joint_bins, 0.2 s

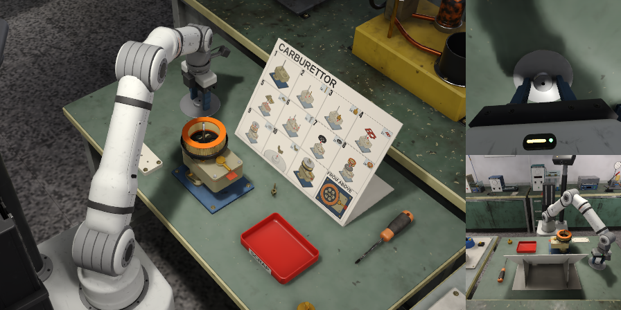R joints -37 40 82 0 59 34, 556 370 16, -1 0 -100, 4 -100 0, 50. Torso joints 352. Base. Camera -184 -829 1292, 40 55 -73, 81 -58 0

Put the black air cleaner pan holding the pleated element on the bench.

128 127 127 128 129 128 116 128 128 128 128
